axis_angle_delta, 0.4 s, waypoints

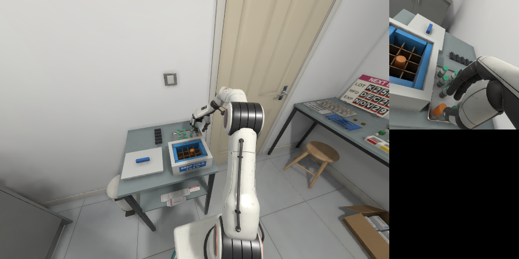R 681 -81 113, -1 4 -100, 32 95 4, 27, tips 21 42 177, 34 91 178, 9 91 178, -14 57 94, -31 55 85. Base. Camera 25 133 710, 73 -20 -65, -26 -97 0

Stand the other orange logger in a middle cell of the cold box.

position: 0.1 -0.1 -3.7; rotation: -0.19 -0.54 -0.82 1.6; gripper: 2.7; thumb: 0.0 0.1 0.0; index: 0.0 -0.2 0.0; middle: 0.0 -0.1 0.0; ring: 0.0 0.0 0.0; little: 0.1 0.0 0.0
base: 0.0 0.0 0.0
